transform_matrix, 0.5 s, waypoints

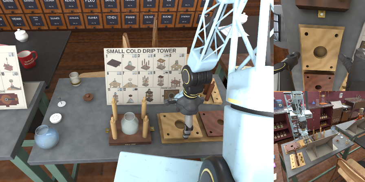R 490 19 64, 0 1 -100, 98 19 0, 126, tips 0 -76 176, 30 118 163, 0 74 179, -30 125 157. Camera -33 167 765, 70 9 -71, 13 -99 1
matrix: -0.187 0.982 -0.004 0.490 0.982 0.187 0.006 0.019 0.006 -0.003 -1.000 0.064; gripper: 0.126; thumb: 0.000 -0.076 0.176; index: 0.030 0.118 0.163; middle: 0.000 0.074 0.179; ring: -0.030 0.125 0.157

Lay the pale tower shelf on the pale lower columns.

matrix: -0.191 0.982 0.000 0.491 0.982 0.191 0.000 0.018 0.000 0.000 -1.000 0.060; gripper: 0.152; thumb: 0.000 -0.089 0.176; index: 0.030 0.124 0.157; middle: 0.000 0.087 0.178; ring: -0.030 0.123 0.158
